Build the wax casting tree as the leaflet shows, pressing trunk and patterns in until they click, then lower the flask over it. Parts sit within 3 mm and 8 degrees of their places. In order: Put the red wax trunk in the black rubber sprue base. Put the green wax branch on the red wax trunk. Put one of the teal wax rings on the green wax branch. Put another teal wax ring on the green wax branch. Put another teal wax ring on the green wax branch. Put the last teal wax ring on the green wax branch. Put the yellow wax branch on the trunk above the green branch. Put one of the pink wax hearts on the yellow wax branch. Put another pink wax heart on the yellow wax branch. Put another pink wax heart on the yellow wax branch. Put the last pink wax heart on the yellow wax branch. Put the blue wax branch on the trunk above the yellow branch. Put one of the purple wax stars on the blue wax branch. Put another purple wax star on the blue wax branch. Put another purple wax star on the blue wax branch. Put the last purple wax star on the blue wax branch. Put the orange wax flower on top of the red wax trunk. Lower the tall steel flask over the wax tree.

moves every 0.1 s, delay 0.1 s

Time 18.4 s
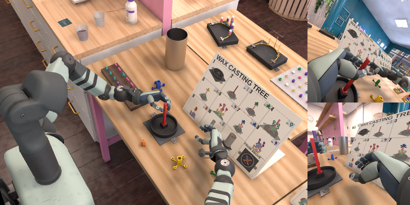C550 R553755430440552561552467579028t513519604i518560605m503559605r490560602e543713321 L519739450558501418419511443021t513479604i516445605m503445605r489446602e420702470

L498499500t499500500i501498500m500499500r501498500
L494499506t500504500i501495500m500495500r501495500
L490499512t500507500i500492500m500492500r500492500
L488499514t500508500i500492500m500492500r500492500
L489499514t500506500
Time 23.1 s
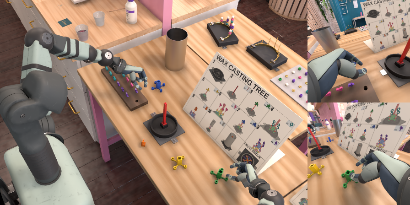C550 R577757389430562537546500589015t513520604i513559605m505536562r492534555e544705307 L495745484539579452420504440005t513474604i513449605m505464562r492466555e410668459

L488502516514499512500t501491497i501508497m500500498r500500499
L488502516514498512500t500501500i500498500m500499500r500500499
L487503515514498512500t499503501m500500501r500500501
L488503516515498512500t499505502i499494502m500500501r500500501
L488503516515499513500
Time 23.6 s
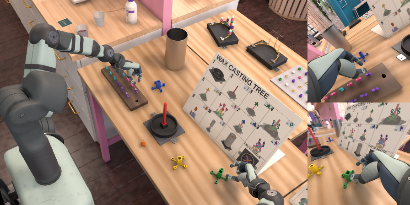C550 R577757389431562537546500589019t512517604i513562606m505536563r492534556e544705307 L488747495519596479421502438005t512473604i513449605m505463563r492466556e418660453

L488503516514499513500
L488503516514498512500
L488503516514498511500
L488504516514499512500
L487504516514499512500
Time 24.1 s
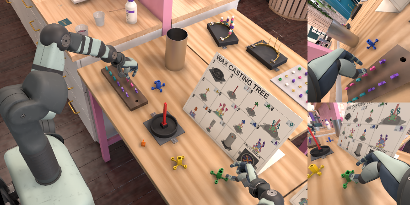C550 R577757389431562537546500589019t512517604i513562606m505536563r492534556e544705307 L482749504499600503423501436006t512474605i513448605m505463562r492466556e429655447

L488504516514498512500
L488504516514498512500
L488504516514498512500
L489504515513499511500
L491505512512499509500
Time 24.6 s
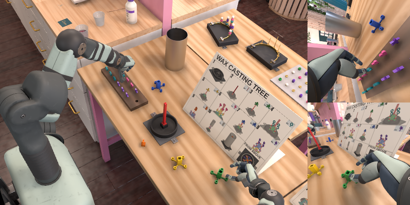C550 R577757389431562537546500589019t512517604i513562606m505536563r492534556e544705307 L475752514477593528425501434006t512474605i513448605m505463562r492466556e441657443

L493508508508499506500
L495510504
L497506502501500501500
hold
L499500499
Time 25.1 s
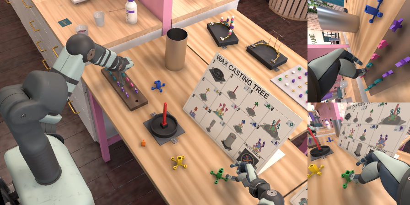C550 R577757389431562537546500589019t512517604i513562606m505536563r492534556e544705307 L472756519468587538425501433006t512474605i513448605m505463562r492466556e448661442

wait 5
R498499500
hold
R498499500
hold
hold
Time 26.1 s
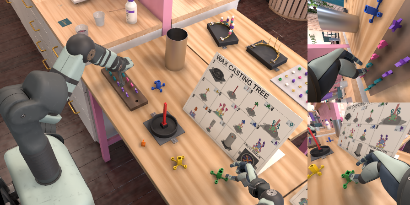C550 R577757389431562537546500589019t512517604i513562606m505536563r492534556e544704307 L472756519467587538425501433006t512474605i513448605m505463562r492466556e448661442

hold
R495505501500500501500
R491511503
R488515504
R487516504
R488514504
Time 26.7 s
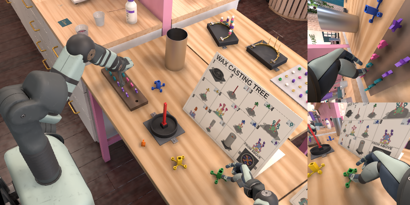C550 R573762391430561537546500589019t512517604i513562606m505536563r492534556e544706307 L472756519467587538425501433006t512474605i513448605m505463562r492466556e448661442

R490511504
R493506503
hold
hold
Rt500502500i499497500
Rt500506500i499494500
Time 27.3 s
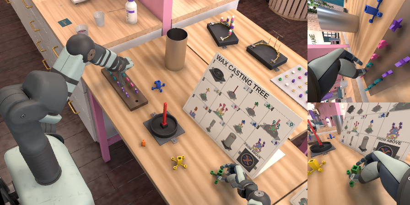C550 R570766393430561537546500589019t512517604i513562606m505536563r492534556e544707308 L472756519467587538425501433006t512474605i513448605m505463562r492466556e448661442

Ri500494500
Rt500505500i500493500
Rt500504500i501493500
Rt500504500i501493500
Rt500504500i501493500
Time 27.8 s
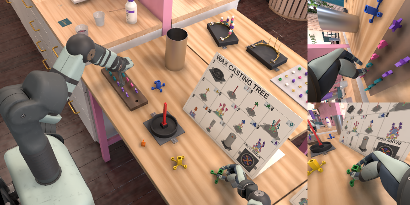C550 R570766393430561537546500589008t513524604i513552606m505536563r492534556e544707308 L472756519467587538425501433006t512474605i513448605m505463562r492466556e448661442

Rt500502499i500496498
Rt501507498i501492497m500500498r500500498
R499500499t501512496i502489495m500500497
R499498499r500500497
R498492500t501512496i502489496m500500497
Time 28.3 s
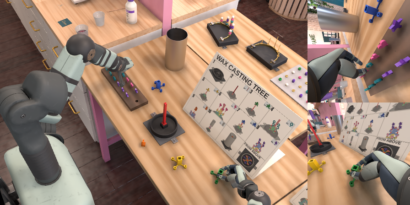C550 R570766393430561537546500589006t513525604i513550605m505537560r492534554e544708308 L472756519467587538425501433006t512474605i513448605m505463562r492466556e448661442

R497484501500501500500t501512497r500500498
R489477510500503500500m500500497r500500498e499485495
R480472520500505500500r500500498e499481494 Le498502502
R473470527500507500500
R471470530500508499500m500500497r500500498
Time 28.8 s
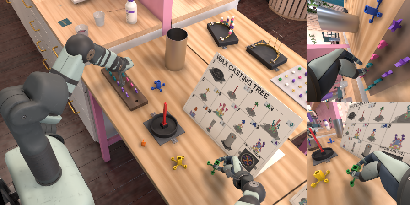C550 R566757397431561540550500586005t513525604i514550605m505537557r492534551e544701305 L472756519467586538425501433006t512474605i513448605m505463562r492466556e447661442

R469472531500508500500
R469472531500509500500
R469472531500509500500m500501498r500501498
R468471531500508500500
R468471531500508500500
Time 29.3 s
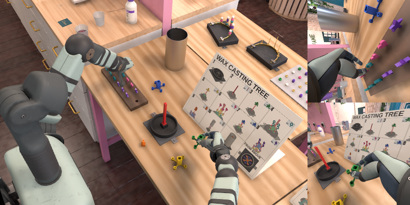C550 R549741416440561551564500576006t513525604i514550605m505537553r492535548e542689307 L472756519467587538425501433006t512474605i513448605m505463562r492466556e447661443

R469471530500509500500
R469471531501509500500r500501500
R468472531501508500500
R466475531500508500500e486483532
R465479531500509500500e484485534
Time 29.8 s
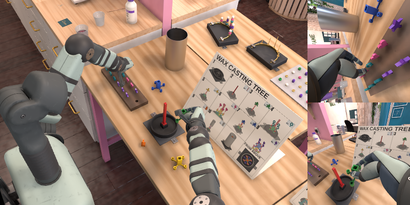C550 R533726434448561560576500565006t513525604i514550605m505538553r492536547e537677319 L472756519467587538425501433006t512474605i513448605m505463562r492466556e447661443

R466484530500508500500e482487535
R470488526500507499500e481489533
R480497517500505499500
R490504508501503500500
R497506501
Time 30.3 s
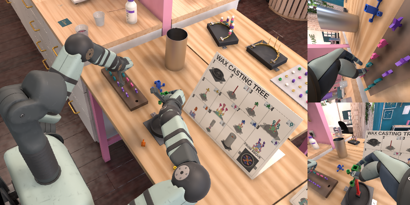C550 R519721448456562565583500556006t513525604i514550605m505538553r492536547e528671335 L472756519468587538425501433006t512474605i513448605m505463562r492466556e447661443

hold
hold
hold
hold
hold
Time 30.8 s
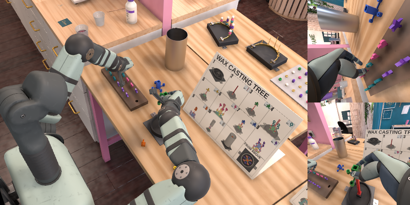C550 R518722448457561566583500555006t513525604i514550605m505538553r492536547e528672336 L472756519468587538425501433006t512474605i513448605m505463562r492466556e447661443

hold
Rt502512497
hold
R500499498
hold
R500499497
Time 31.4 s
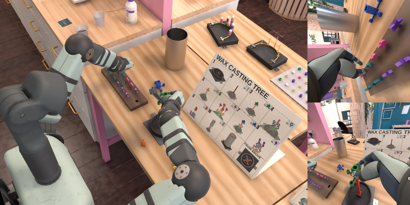C550 R519722448457561566583500555006t513525605i514550605m505538553r492536547e528672336 L472756519468587538425501433006t512474605i513448605m505463562r492466556e447661443

hold
R500499498
hold
R500502499499500500500
R500506499498500501500
R500508499
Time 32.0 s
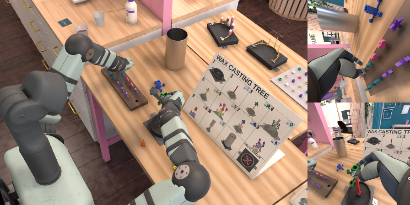C550 R519723448456562565583500555006t513525605i514550605m505538553r492536547e528672336 L472756519468587538425501433006t512474605i513448605m505463562r492466556e447661443

R500509498499500501500
R500510498499500500500
R500509498
R500506499
hold
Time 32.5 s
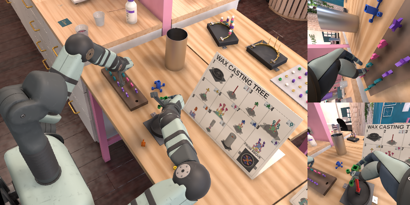C550 R519728448456563564583502555006t513525605i514550605m505538553r492536547e529674337 L472756519467587538425501433006t512474605i513448605m505463562r492466556e447661443

hold
R499499498
hold
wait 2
R500508498
R500519498
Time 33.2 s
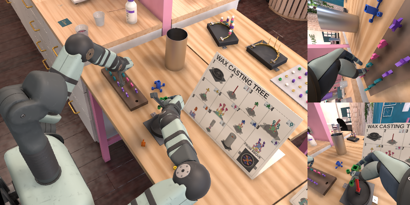C550 R519729448456563564583502555006t513526605i514550605m505538553r492536547e529674338 L472756519468587538425501433006t512474605i513448605m505463562r492466556e447661443

R500530498
R500536499
R500539498
R500538498
R500532498500501500500
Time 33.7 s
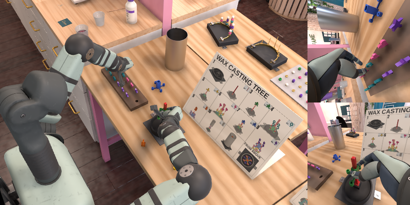C550 R519747448456563564583502555006t513526605i514550605m505538553r492536547e531683341 L472756519467587538425501433006t512474605i513448605m505463562r492466556e447661443

R500525498
R500517498
R500512498t501509497i501492498
R500506498t500503499i500497499
Rt500499500i500500499
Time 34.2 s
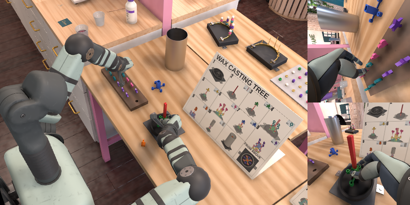C550 R519757448456563564584502555006t514526605i514550606m505538553r492536547e532691344 L472756519468587538425501433006t512474605i513448605m505463562r492466556e447661443

Ri500500499
Rt500499500i500501500
Rt500499500
R500499499t500497500i500503500
Rt500494500i500507500m500499502r500499502
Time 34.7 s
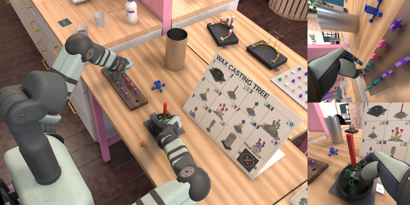C550 R519758448456563564584502555009t514523605i513552605m505538553r492536547e532691344 L472756519468587538425501433006t512474605i513448605m505463562r492466556e447661443

Rt499495500m500500504r500499504
Rt499498500i499504500m500500505r500499504
Rm500500505r500499505
Rm500500505r500499504
Rm500500502
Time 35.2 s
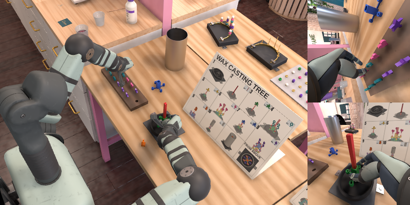C550 R519758448456563564584502555017t513519605i513559605m505537558r492534552e532691344 L472756519467587538425501433006t512474605i513448605m505463562r492466556e447661443

Rm500500502r500500502
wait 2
R502494494m500500501
R506488490
R509484486e507493484
R512484484501499500500
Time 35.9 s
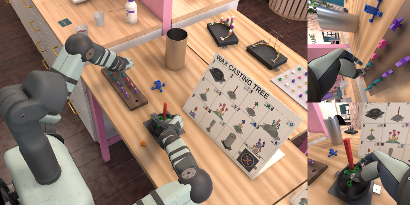C550 R521755446457563564584502554017t513519605i513559605m505537562r492534556e533689342 L472756519468587538425501433006t512474605i513448605m505463562r492466556e447661443

R517489485503495498500
R523496486506491496500 L500499499
R529502487509488495500
R533504486511487495500
R535504485511487494500
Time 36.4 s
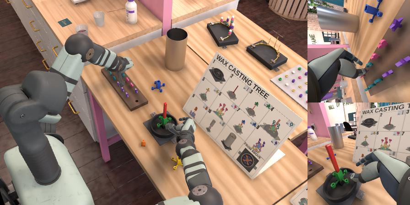C550 R531752439452560564577494564017t513519605i513559605m505537562r492534556e539691331 L472756519468587538425501433006t512474605i513448605m505463562r492466556e447661443

R534504486511487493500 L499500499
R533505487511486494500 L500505499501500500500
R531505487511487494500 L501511500502500501500
R524504489508490496500 L501513500
R515502493505494497500 L500512499
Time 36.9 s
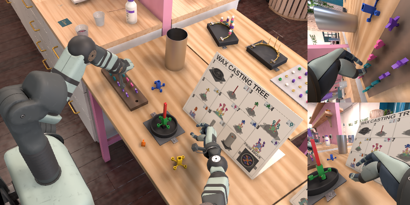C550 R549754432443553562557471577017t513519605i513559605m505537562r492534556e542705325 L472758519467586539425502433006t512474605i513448605m505463562r492466556e449663444

R506500496 L499507499
R500499498501499500500
hold
Lt500497500i500501500
Lt500494500i500505500
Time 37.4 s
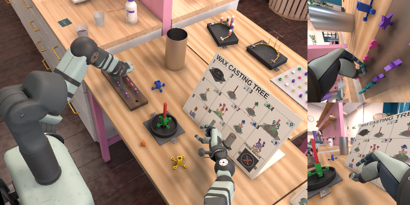C550 R553755430440552561551467579017t513519605i513559605m505537562r492534556e542709325 L472762519467586540425502433006t512474605i513448605m505463562r492466556e450666445

Lt500494500
Lt500494500i500505500
Lt500494500i500505500
Li500505500
L500498499t501496499i501504499
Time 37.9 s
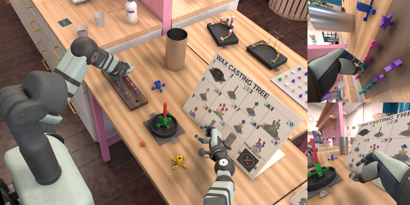C550 R553755430440552561552467579017t513519605i513559605m505537562r492534556e542709325 L473762519467586540425502433000t512465605i513454606m505463562r492466556e450666445

L500492499t501491497i502509497m500500498r500500498
L500483497m500500497
L502473487t501489497i501507498r500500497
L505466476t501488497i500507498m500500497
L509464467r500500498
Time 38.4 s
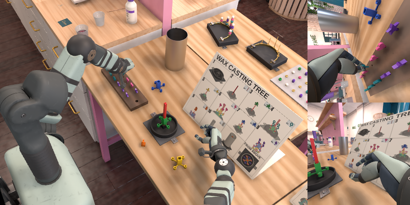C550 R553755431440552561552467579017t513519605i513559605m505537562r492534556e542709325 L473756517467586540425502433000t512466605i515458605m505463560r492466554e449661441

L511468461i501508497m500500497r500500498
L515478457r500500498
L519488455499500500500m500500497r500500498
L521497454r500499498
L521502453m500499498
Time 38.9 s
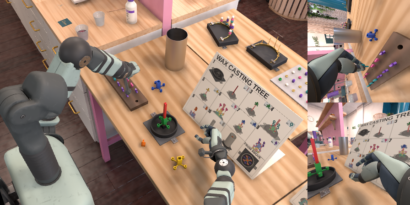C550 R553755430440552561552467579017t513519605i513559605m505537562r492534556e542709325 L481742494467586539425502433000t512464605i514456606m505463555r492466550e450649423

L521505453500499500500r500499499
L522505453r500499499e513503476
L522505453e506502488
L521505454e504502497
L522505454e507504496
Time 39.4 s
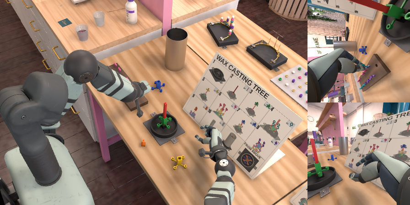C550 R553755430440552561552467579017t513519605i513559605m505537562r492534556e542709325 L493745469467586539426502433000t512464605i514456606m505462554r492464548e456649409

L522505454e511507494
L522505453e513509493
L522505453e515512497
L522505454499500499500e516514496
L522505458e518516496
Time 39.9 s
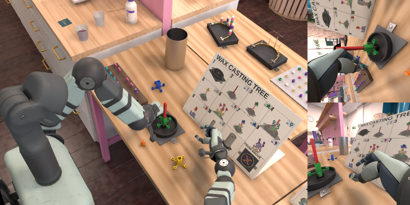C550 R553755430440552561552467579017t513519605i513559605m505537562r492534556e542709325 L506748443467586539426502433000t511464605i514456606m505462554r492464548e461652405

L524504472e519520502
L526504490e518521505
L527503512e514518507
L525502526500500500500e512516510
L517505523
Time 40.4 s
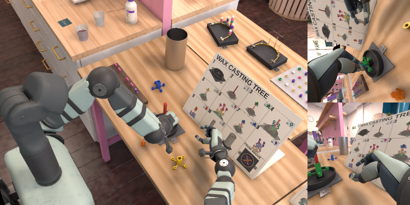C550 R553755430440552561552467579017t513519605i513559605m505537562r492534556e542709325 L520750437467586538426501433000t511464605i514456606m505462554r492464548e469661406

L508507514
L502505505
hold
hold
hold
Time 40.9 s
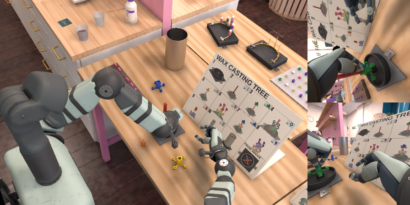C550 R553755430440552561552467579017t513519605i513559605m505537562r492534556e542709325 L524752442467586538426501433000t511464605i514456606m505462554r492464548e472665409

hold
hold
hold
R497499501 L498499501
R497499502
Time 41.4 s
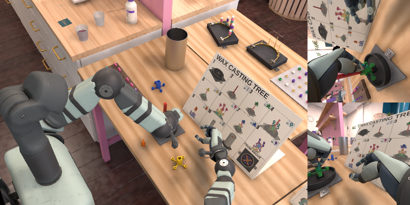C550 R553755430440552561552467579017t513519605i513559605m505537562r492534556e542709325 L524752442467586538426502433000t511464605i514456606m505462554r492464548e472665409

L498500501
hold
hold
L498499500501498497500
L497500500501496494500
L497500499502494491500
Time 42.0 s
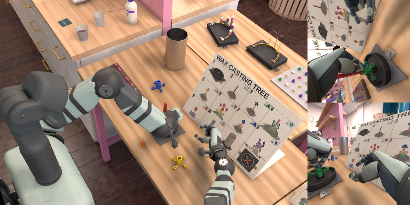C550 R553755431440552561552467579017t513519605i513559605m505537562r492534556e542709326 L523752443468587538427503432000t511464605i514456606m505462554r492464548e472665409

L497501499503493488500
L497503499503494490500
L497505499502496494500
L498507500
L498508500
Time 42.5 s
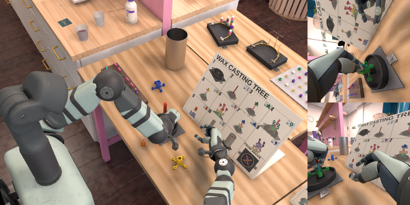C550 R553755431440552561552467579017t513519605i513559605m505537562r492534556e542709326 L523754442478590539436517425000t511464605i514456606m505462554r492464548e473666408

L499506500
hold
hold
hold
hold
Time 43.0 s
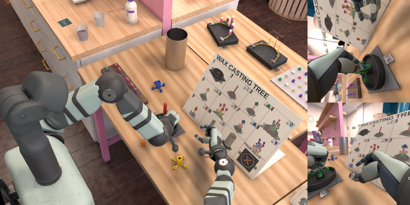C550 R553755431440552561552467579017t513519605i513559605m505537562r492534556e542709326 L523756442479590539436517425000t511464605i514456606m505462554r492464548e474668408

L498501500t502486495i502513495
L498502500t503484494i503515494r500500499
L498502500t503484494m500500499
Le501505507
hold
